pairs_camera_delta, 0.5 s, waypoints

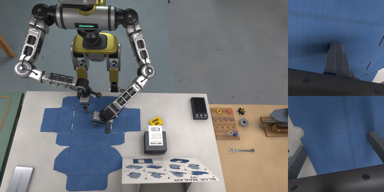R -347 44 1265, -9 49 86, 4 87 -49, 110. L -284 163 1204, -55 41 72, -83 -24 -50, 0. Base. Camera 1176, 9 -47 -88

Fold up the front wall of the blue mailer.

R: position x=-1 y=+0 z=-12 rotation rx=-1.3 ry=+2.3 rz=+2.2 | L: position x=+0 y=+3 z=+9 rotation rx=+0.6 ry=+0.5 rz=-0.1 grip=+1 | base forward=+0 left=+0 turn_left=+0.0
